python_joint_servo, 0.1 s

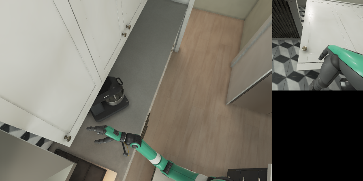R joints -78 25 112 34 -33 7, 116 730 1348, -41 88 -26, 36 41 83, 68, tips 21 -2 153, 22 118 154, 9 54 93. Camera 25 395 2420, 40 17 -90, 36 -93 -1
arm.servo_j([-1.357, 0.430, 1.958, 0.587, -0.582, 0.127])
arm.gripper.move(0.068)
arm.move_thumb(0.021, -0.002, 0.153)
arm.move_index(0.022, 0.118, 0.154)
arm.move_middle(0.009, 0.054, 0.093)

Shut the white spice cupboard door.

finish()
